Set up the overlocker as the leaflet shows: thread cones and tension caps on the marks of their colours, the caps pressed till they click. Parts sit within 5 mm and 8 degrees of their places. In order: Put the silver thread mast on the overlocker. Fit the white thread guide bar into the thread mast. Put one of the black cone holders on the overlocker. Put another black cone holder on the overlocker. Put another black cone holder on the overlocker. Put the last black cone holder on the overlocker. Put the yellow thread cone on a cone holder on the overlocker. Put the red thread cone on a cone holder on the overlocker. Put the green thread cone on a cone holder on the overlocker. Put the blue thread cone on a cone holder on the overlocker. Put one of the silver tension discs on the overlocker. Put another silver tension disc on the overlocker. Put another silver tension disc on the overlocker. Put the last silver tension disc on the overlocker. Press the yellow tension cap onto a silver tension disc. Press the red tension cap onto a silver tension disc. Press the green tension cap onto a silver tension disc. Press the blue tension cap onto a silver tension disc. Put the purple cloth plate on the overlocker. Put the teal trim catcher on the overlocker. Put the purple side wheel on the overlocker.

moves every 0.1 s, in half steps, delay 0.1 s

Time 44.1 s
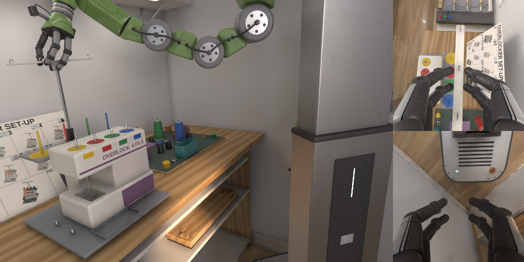C516 R618645527500600500403500478040t518472646i518528647m482528647r482472647e664548475 L392496447476590463416500554022t518520646i518482646m482481646r482519647e473480472

Li500493501
Lt500502500
Lt500501500i500498500
hold
hold
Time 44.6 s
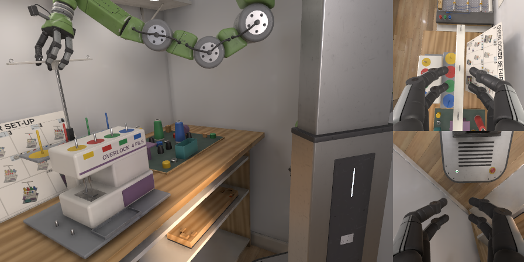C516 R618645527500600500403500478040t518472646i518528647m482528647r482472647e664548475 L392496448476590463416500554039t518528647i518473647m482472646r482528647e473480472

L502492499
L502470501
L505446511502500499500
L513446546510502499500
L520462584519502501500
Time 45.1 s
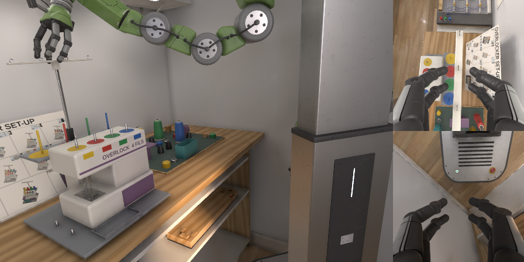C516 R618645527500600500403500478040t518472646i518528647m482528647r482472647e664548475 L392489449477590464416500554040t518528647i518472647m482472646r482528647e472475472

L524482605521502500500
L524494612523502500500
L524504614525504499500
L528510611525504499500
Re500498500 L535524607524502495500e519514530
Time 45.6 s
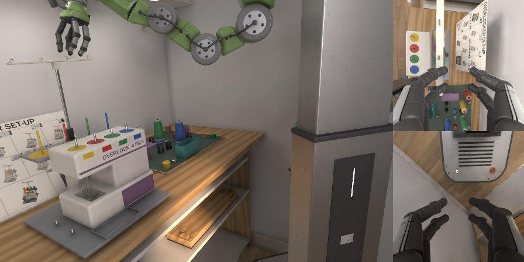C516 R618645527500600500403500478040t518472646i518528647m482528647r482472647e664548475 L398487480475596484417488555040t518528647i518472647m482472646r482529647e479467482

L539536601523502493500
L544554589521502492500
L549568577518502491500
L554582566516502489500
L555588555513500486500
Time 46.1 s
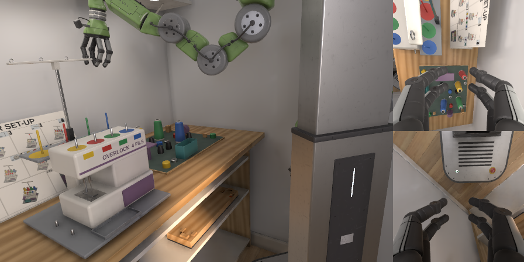C516 R618645527500600500403500478040t518472646i518528647m482528647r482472647e664548475 L409501503481598501418484554040t518528647i518472647m482472646r482529647e487477487

L554594545511500487500
L554596543509502487500
L555598540509502487500
L555598540508500485500
L555596538508500485500
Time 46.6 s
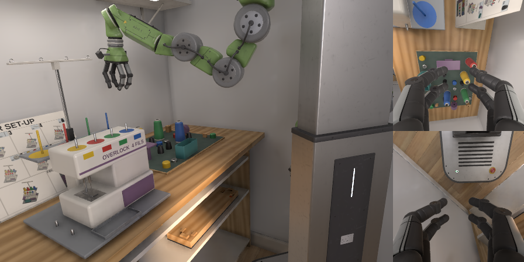C516 R618645527500600500403500478040t518472646i518528647m482528647r482472647e664548475 L423526515492599508416488553040t518528647i518472647m482472646r482529647e497493489

L555594538509502487500
L555594540509502487500
L555596540509500487500
L555596540509500487500
L555594540509502487500
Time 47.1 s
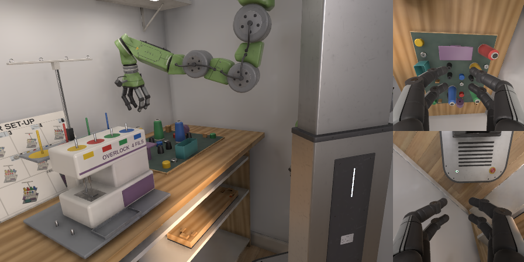C516 R618645527500600500403500478040t518472646i518528647m482528647r482472647e664548475 L436549525502599515416493553040t518528647i518472647m482472646r482529647e504505489

L555594540509502487500
L555594540509500489500
L553594539509500489500
L550586536509500489500
L537570527508500491500
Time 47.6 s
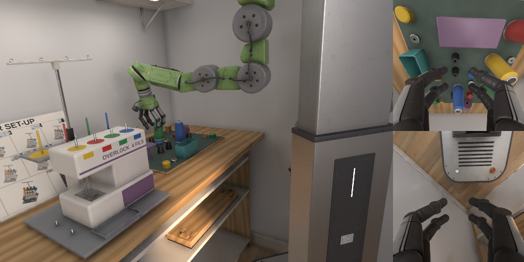C516 R618645527500600500403500478040t518472646i518528647m482528647r482472647e664548475 L451576536513597522416499554040t518528647i518472647m482472646r482529647e512520490

L525552516r500499500
L512530507
L506516500502500499500
hold
hold
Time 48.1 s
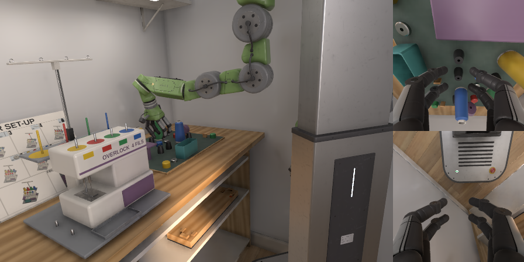C516 R618645527500600500403500478040t518472646i518528647m482528647r482472647e664548475 L454584539516596525416500554040t518528647i518472647m482472646r482528647e514524490

hold
hold
hold
L500498500
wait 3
L505518503
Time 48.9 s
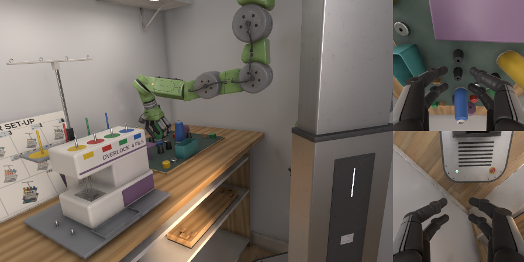C516 R618645527500600500403500478040t518472646i518528647m482528647r482472647e664548475 L454584539516596525416500554040t518528647i518472647m482472646r482528647e514524490

L505538505500502500500
L505552505
L502550501
L502544499
L502530499
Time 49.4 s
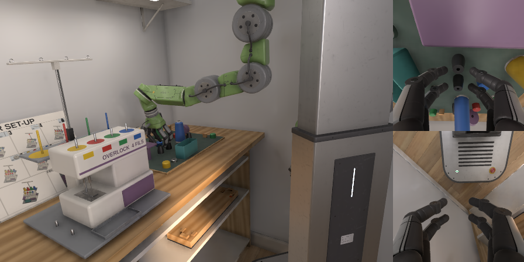C516 R618645527500600500403500478040t518472646i518528647m482528647r482472647e664548475 L454595540516596524416500555040t518528647i518472647m482472646r482528647e513528491

L502514499
hold
L502498499
hold
Lt500497500i500503500m500502500r500497500
Lt500491500i500508500m500508500r500491500
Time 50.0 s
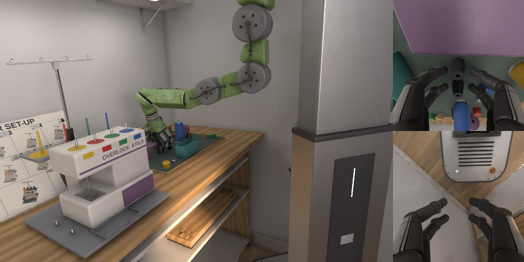C516 R618645527500600500403500478040t518472646i518528647m482528647r482472647e664548475 L454598540516596525416500555039t518527647i518472647m482472646r482527647e513530491

Lt500488500i500512500m500511500r500488500
Lt500495500i500507500m500510500r500495500
Li500500499m500504500r500495500
Lt500497499i500504499r500498499
Lt500489496i500514495m500510496r500487495
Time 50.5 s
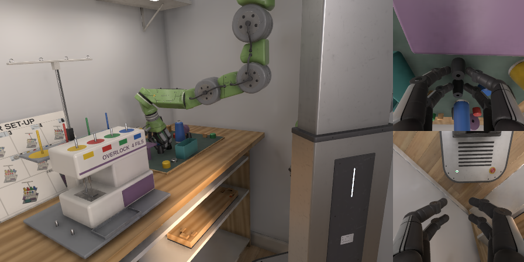C516 R618645527500600500403500478040t518472646i518528647m482528647r482472647e664548475 L454598540516596525416500554026t518520647i518478647m482482646r482517647e513530491

Lt500481493i500525490m500520491r500478490
L501494498t500477490i500532486m500525487r500474487
L501470498i500531486m500517491r500483491
L502442499i500532486
L501414498t500479491i500530487m500515493r500486493
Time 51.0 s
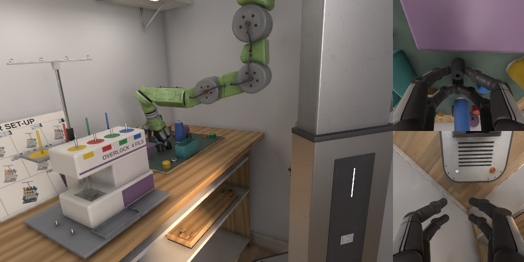C516 R618645527500600500403500478040t518472646i518528647m482528647r482472647e664548475 L454592540516596525416500554022t518518647i518480646m482493642r482504641e514528490

L501394496500498500500m500514493
L499386490498494499500
L497386482498492499500t500480492i500529488m500513494r500487494
L491388469496486499500t500481492i500528488r500488494e492448494
L485394456493478498500m500512494r500489494e491458490
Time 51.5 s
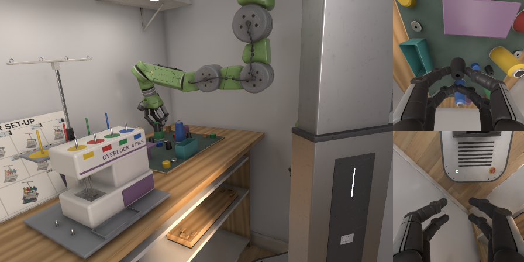C516 R618645527500600500403500478040t518472646i518528647m482528647r482472647e663548475 L453565536513596524413500549022t518518647i518480647m482493642r482504642e514516489

L479406441493470498500t500482493i500526489m500511495r500490495e486468487
L476418430491466498500t500483493i500525490m500510495r500491495e485474484
L474436424491464498500i500524491m500509496r500492496e486480481
L472450425492462500500t501484494
L474464424494460500500i500523491m500508496r500492496
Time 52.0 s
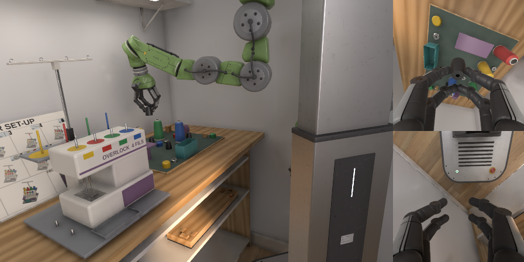C516 R618646527500600500403500478040t518472646i518528647m482528647r482472647e663547475 L447547521508597522403503524022t518518647i518479647m482493642r482504642e512511486

L474470424494460500500t500485494m500508497r500493497e495486476
L474478424494460502500i500522492m500507497e493494477
L475480426494462502500r500494497e494494479
L475480426494462502500t500486494i500521492e493494477
L475480426496462501500m500506497e491496477
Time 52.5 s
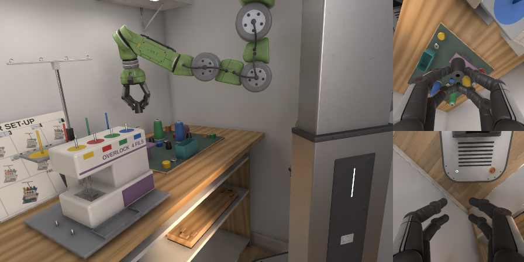C516 R618645527500600500403500478040t518472646i518528647m482528647r482472647e663548475 L439540500499598518401502485023t518518647i518479647m482493643r482505642e510507479

L475482426497460503500t500486495r500495498e491498477
L475482426497460503500e491496477
L475482426497460503500t500485494i500522492m500507497r500494497e491494476
L477482426499462504500e489494476
L477482426499462504500t500486494i500521492m500506497e488494474
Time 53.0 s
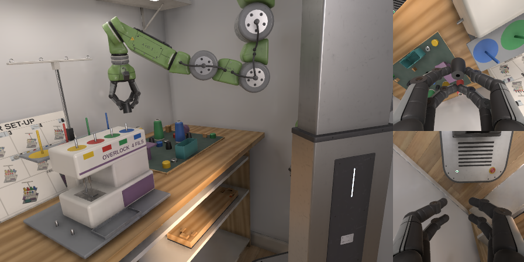C516 R618645527500600500403500478040t518472646i518528647m482528647r482472647e663548475 L432536481491599515412500452023t518518647i518480647m482493643r482505642e507506472

L475480426499462504500e487494475
L475480426499462504500e484494473
L475482426502460506500e484496473
L475480426502460506500t501485494i500523491m500508496r500493496e485494471
L477480426502460506500
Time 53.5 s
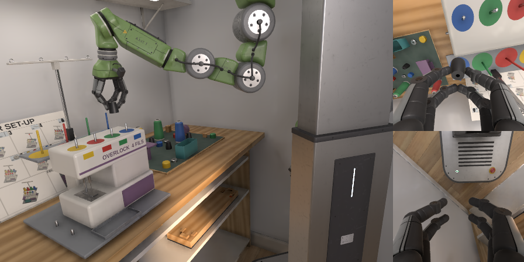C516 R618645527500600500403500478040t518472646i518528647m482528647r482472647e663548475 L425532464484598512432498427023t518518647i518480647m482493643r482505642e504504467

L477480427504462505500
L475482426504462507500
L468482424504462507500t500483493i500524490m500509496r500491496
L461482422504462507500
L444484422504466507500
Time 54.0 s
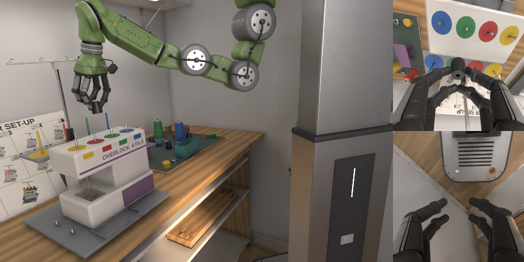C516 R618645527500600500403500478040t518472646i518528647m482528647r482472647e663548475 L417527444476597509460499408022t519518647i518480647m482493642r482504642e499501459

L429486425504472505500
L414490431501482504500
L406494442499490504500
L408496454
L417496463t500484494i500523491m500508496r500492496
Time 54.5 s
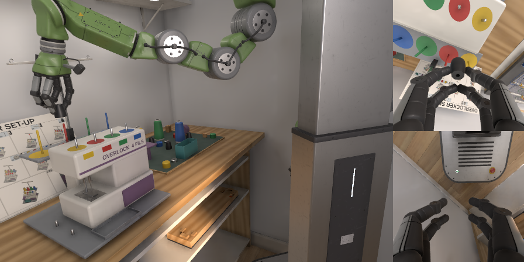C516 R618645526500600500403500478040t518472646i518528647m482528647r482472647e663548475 L394525425474596507478501402022t519518647i518480647m482493642r482504642e480487446

L439500476
L465508485
L484512496
L496508501t500485494i500522492m500508497r500493497
hold
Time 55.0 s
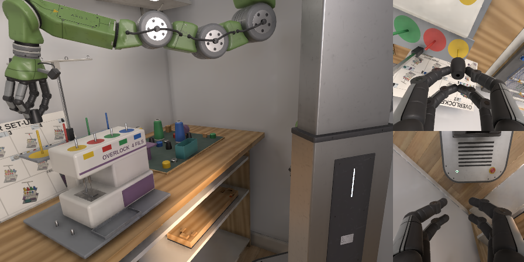C516 R619645526500600500403500478040t518472646i518528647m482528647r482472647e663548475 L384527421472596507478500402023t519518647i518480647m482493642r482504642e473479444

hold
Li500521492m500507497r500494497
Lt500486494m500506497
Lt500486495i500520493r500495498
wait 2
L504498505m500505498
Lt500487495i501519493r500495498
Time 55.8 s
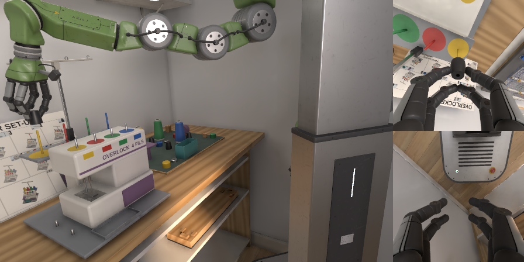C516 R618645526500600500403500478040t518472646i518528647m482528647r482472647e663548475 L384528421472596506478500402023t519518647i518479647m482493643r482505643e473480444

Li501519493m500504498r500496498
hold
Lt499488495i501518493
L502500501
L500506500501500502500t500487495i501519493
L498510501499500504500t500486494i501521492m500506497r500494497
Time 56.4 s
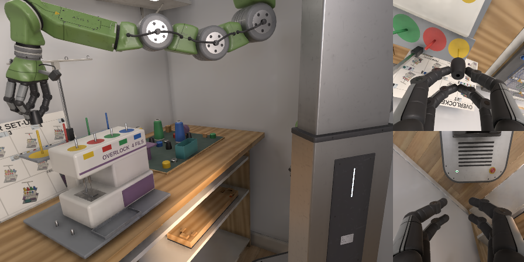C516 R618645526500600500403500478040t518472646i518528647m482528647r482472647e663548475 L384528421472596506478500402023t518518647i518480647m482492643r482505643e473481444

L501516502t500485494i501522492m500507497r500493497
L501516504i501522492
L502516501t500484494i501522491m500508496r500493496
L502516501
L504524501t501485494i501522492
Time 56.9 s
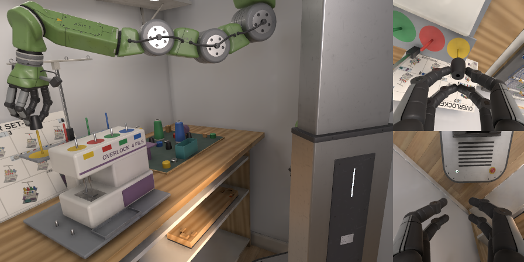C516 R618645527500600500403500478040t518472646i518528647m482528647r482472647e663548475 L383532421470595506478499402023t518518647i518480647m482493643r482504642e474485444

L504532501i501522492m500507497r500493497
L502540501t500484494i501523491m500508497
L502548501
L504550501
L504546501
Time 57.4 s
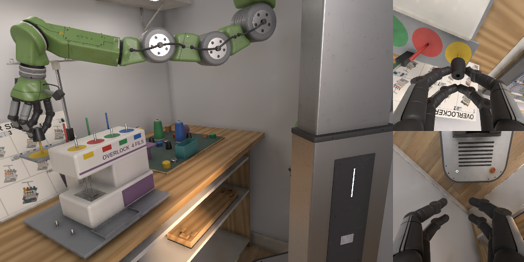C516 R618645526500600500403500478040t518472646i518528647m482528647r482472647e663548475 L383541421470595506478499403023t518518647i518480647m482493643r482505642e474490444

L504538501t500485494i501521492m500506497r500494497
L502524501
L505510503t501486495i501520493m500505498r500495498
hold
Li500519493
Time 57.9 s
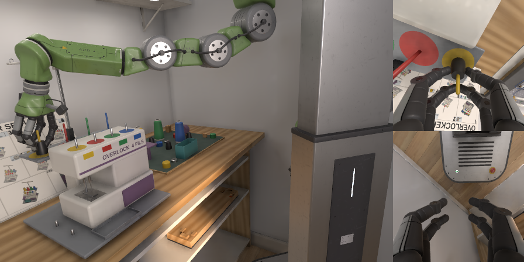C516 R618645526500600500403500478040t518472646i518528647m482528647r482472647e663548475 L383550421470595506478499402023t518518647i518480647m482493643r482505642e475494445

L502498501t500486495m500504498r500496498
Lt500487495i500518494
L504498501i500517494m500503498r500497498
Lt500492497i500511497m500502499r500498499
Lt500499500i500502500m500501500r500499500
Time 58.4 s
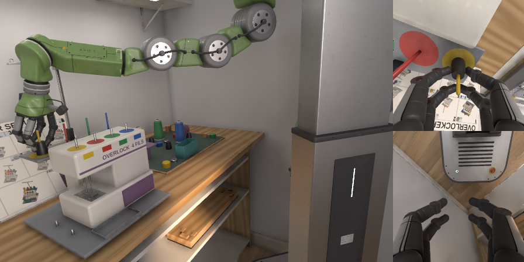C516 R618645526500600500403500478040t518472646i518528647m482528647r482472647e663548475 L383550421470595506478499402023t518519647i518480647m482492643r482505642e475495445

Lt500501500i500499500m500499500r500501500
Lt500501500i500499500m500499500r500501500
L502498501t500502500i500498500m500498500r500502500
Lt500502499i500498499m500497500r500503500
Lt500506499i500493499m500489501r500513501
Lt500507500i500492500m500485503r500517503
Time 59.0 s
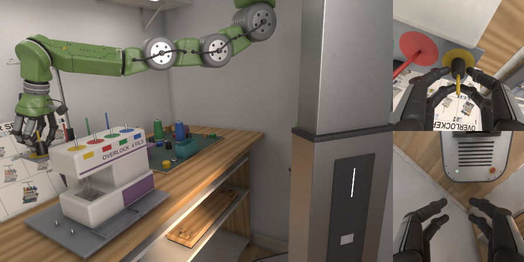C516 R618645526500600500403500478040t518472646i518528647m482528647r482472647e663548475 L383550421470595506478499402032t518523647i518475647m482487643r482510643e474494445

Lt500505500i500496500m500486503r500516503
Lm500491502r500510502
Li500501500m500495501r500506501
hold
hold
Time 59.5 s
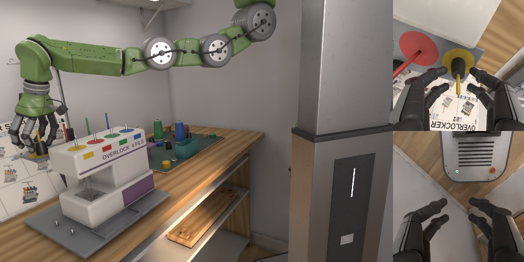C516 R618645526500600500403500478040t518472646i518528647m482528647r482472647e663548475 L383550421470595506478499402041t518528647i518471647m482473647r482527646e475494445

Lm500499500
L504488501
L504462501
L505432503
L508404506500502500500e498456499
L518396518499508498500e499460504
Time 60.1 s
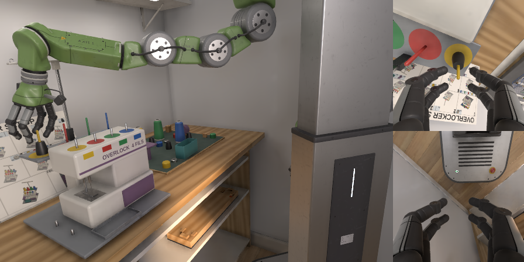C516 R618645526500600500403500478040t518472646i518528647m482528647r482472647e663548475 L384538422470595506477499403040t518528647i518472647m482472647r482528646e475489445

L535402536497516497500e509478516
Re502502499 L555428555496522495500e522498527
L570466571496530493500
L579500579496534493500
L580520583496536493500
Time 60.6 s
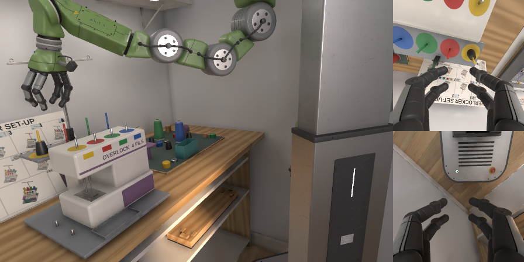C516 R619645526500600500403500478040t518472646i518528647m482528647r482472647e663548475 L396523434473596508461497408040t518528647i518472647m482472647r482528646e479490450

L581530581495536491500
L579534581497536490500
L579534579498536492500
L579534579498536492500
L579532579498536492500
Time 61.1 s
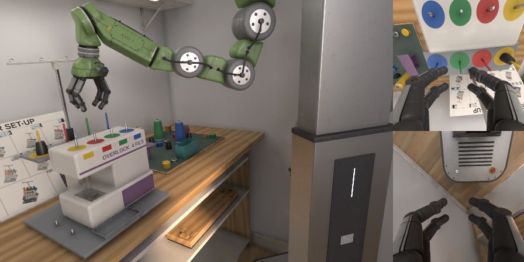C516 R618645527500600500403500478040t518472646i518528647m482528647r482472647e663548475 L416531454480597511434495425040t518528647i518472647m482472647r482528646e495502461

L576534584500536492500
L574536585500538492500
L571538588500540492500
Re500498500 L565536590500540494500e542532532
L562538593502540493500e537532529
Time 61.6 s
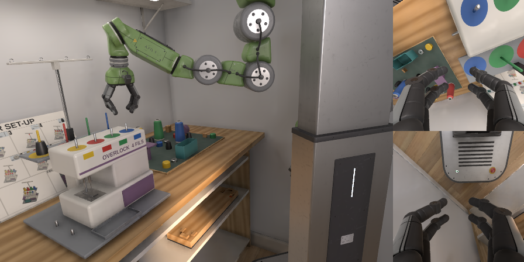C516 R618645527500600500403500478040t518472646i518528647m482528647r482472647e663548475 L436540478489598514412497453040t518528647i518472647m482472647r482528646e512512472

Re500498500 L558538594502540493500e533530528
Re500496500 L552538595503540495500e529524527
Re500496500 L548538596503540495500e524524524
L545540598505542495500
L538538595505540496500
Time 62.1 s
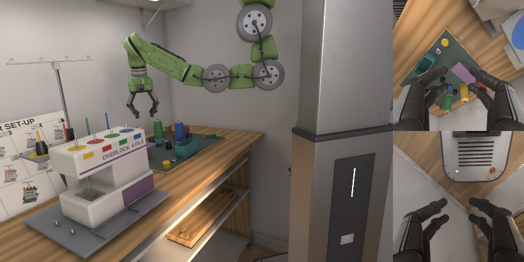C516 R618645527500600500403500478040t518472646i518528647m482528647r482472647e663547475 L448549500498599517401501483040t518528647i518472647m482472647r482528646e519518477

L534536596506540498500
L529536596506540498500
L528536596508540498500e498510528
L526536597508538498500e494506529
L526536597508538500500
